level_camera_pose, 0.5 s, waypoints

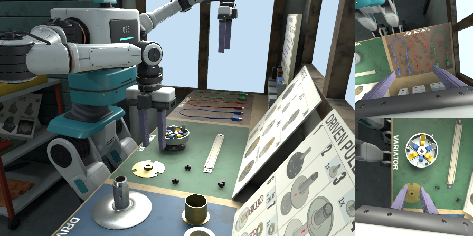R -67 352 736, 4 100 2, 93 -3 -37, 40. L 206 136 1254, 0 100 0, 33 0 94, 128. Base. Camera 1217, 0 35 94, 100 0 0
R483588434504600502593497463040 L551534563500600500533500594128 B500500500

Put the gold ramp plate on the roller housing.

R480593426503600501593498463040
